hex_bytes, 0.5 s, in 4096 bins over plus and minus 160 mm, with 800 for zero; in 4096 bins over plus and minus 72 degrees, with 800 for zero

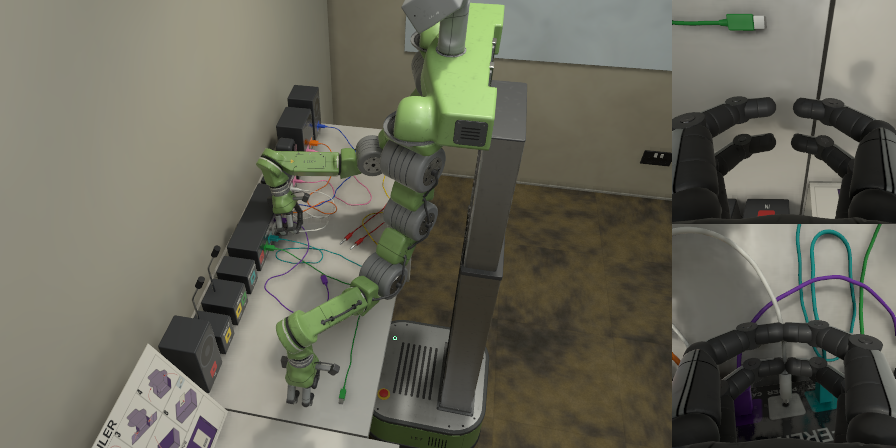R -192 1357 1370, 20 95 -23, -23 -18 -96, 0, tips 19 -5 129, 18 5 129, -18 8 130, -18 -7 131. L -129 1323 769, 0 100 0, -23 0 -97, 13, tips 19 15 130, 18 -15 131, -18 -15 130, -18 15 131. Base. Camera 2249, -3 70 72, 100 4 0

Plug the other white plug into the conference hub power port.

7788017DA800800800FFF80080080080080080080080080080080080080A8007FD800800800E478008008008008008008008008008008008007FB800800
